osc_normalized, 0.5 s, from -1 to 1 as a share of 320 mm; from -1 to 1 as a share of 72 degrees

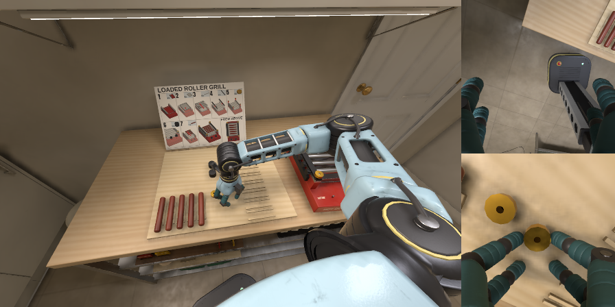R 381 -172 23, 0 0 -100, 26 -97 0, 27, tips 19 -23 131, 19 20 131, -19 20 131, -19 -23 131. L 349 340 387, 0 0 -100, 0 -100 0, 112, tips 19 66 131, 19 -66 131, -19 -66 131, -19 66 131. Base. Head -28 46. Camera 124 -38 559, 61 -33 -72, -48 -88 0

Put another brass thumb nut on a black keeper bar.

[0.000, 0.000, 0.000, 0.000, 0.000, 0.000, 0.84, 0.000, 0.021, -0.005, 0.000, -0.027, -0.008, 0.000, -0.028, -0.006, 0.000, 0.030, -0.006, 0.000, 0.000, 0.000, 0.000, 0.000, 0.000, -1.00, 0.000, 0.000, 0.000, 0.000, 0.000, 0.000, 0.000, 0.000, 0.000, 0.000, 0.000, 0.000, 0.000, 0.000, 0.000, 0.000, 0.000]
